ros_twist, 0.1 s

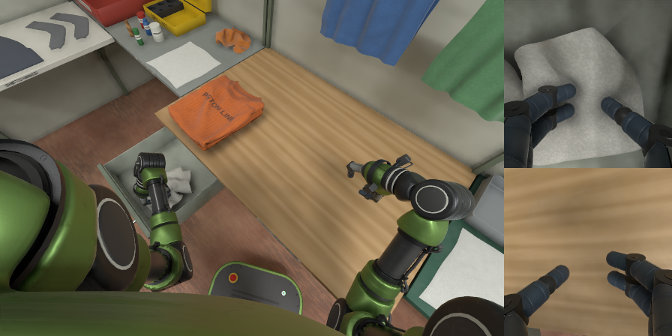R 449 -205 980, 35 7 -93, -51 -82 -26, 39, tips 0 -28 145, 12 27 146, -12 28 147. L 340 479 684, 6 -4 -100, -79 60 -7, 26, tips 0 22 145, 12 -21 147, -12 -21 147. Base. Head 15 60. Camera 96 17 1557, 48 13 -87, 26 -97 0

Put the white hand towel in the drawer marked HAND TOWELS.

right_twist: {linear: {x: 0.000, y: 0.000, z: 0.000}, angular: {x: 0.00, y: 0.00, z: 0.00}}
right_gripper: {position: 0.039}
right_thumb: {thumb_x: 0.000, thumb_y: 0.000, thumb_z: 0.000}
right_index: {index_x: 0.000, index_y: 0.000, index_z: 0.000}
right_middle: {middle_x: 0.000, middle_y: 0.000, middle_z: 0.000}
left_twist: {linear: {x: 0.002, y: -0.007, z: -0.003}, angular: {x: 0.00, y: 0.00, z: 0.00}}
left_gripper: {position: 0.031}
left_thumb: {thumb_x: 0.000, thumb_y: 0.000, thumb_z: 0.000}
left_index: {index_x: 0.000, index_y: 0.000, index_z: 0.000}
left_middle: {middle_x: 0.000, middle_y: 0.000, middle_z: 0.000}
cmd_vel: {linear: {x: 0.000, y: 0.000}, angular: {z: 0.00}}
head: {pan: 0.00, tilt: 0.00}
